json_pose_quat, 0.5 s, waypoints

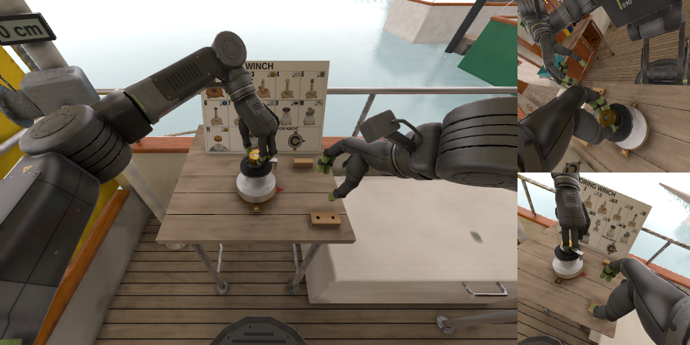R 408 -145 172, 0 34 -94, 100 1 0, 56, tips 15 11 124, 24 83 126, 6 82 125, -10 40 66, -22 40 59. L 518 5 147, 0 0 -100, 72 70 0, 27, tips 18 -24 124, 24 -68 126, 5 -66 125, -10 -43 56, -22 -42 50. Base. Head 0 38. Camera 157 -2 471, 68 0 -74, 0 -100 0
{"right": {"position": [0.408, -0.145, 0.172], "rotation": [0.123, -0.693, -0.700, -0.123], "gripper": 0.056, "thumb": [0.015, 0.011, 0.124], "index": [0.024, 0.083, 0.126], "middle": [0.006, 0.082, 0.125], "ring": [-0.010, 0.040, 0.066], "little": [-0.022, 0.040, 0.059]}, "left": {"position": [0.518, 0.005, 0.147], "rotation": [0.002, -0.390, -0.921, 0.001], "gripper": 0.027, "thumb": [0.018, -0.024, 0.124], "index": [0.024, -0.068, 0.126], "middle": [0.005, -0.066, 0.125], "ring": [-0.010, -0.043, 0.056], "little": [-0.022, -0.042, 0.050]}, "base": [0.000, 0.000, 0.000], "head": [0.002, 0.671]}

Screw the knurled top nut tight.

{"right": {"position": [0.408, -0.144, 0.172], "rotation": [0.122, -0.694, -0.699, -0.121], "gripper": 0.057, "thumb": [0.015, 0.010, 0.124], "middle": [0.006, 0.083, 0.125], "little": [-0.021, 0.040, 0.059]}, "left": {"position": [0.517, 0.006, 0.148], "rotation": [-0.002, -0.354, -0.935, 0.000], "gripper": 0.039, "thumb": [0.019, -0.018, 0.124], "index": [0.025, -0.075, 0.126], "middle": [0.005, -0.073, 0.125], "ring": [-0.010, -0.042, 0.057], "little": [-0.022, -0.041, 0.051]}, "base": [0.000, 0.000, 0.001], "head": [0.005, 0.672]}
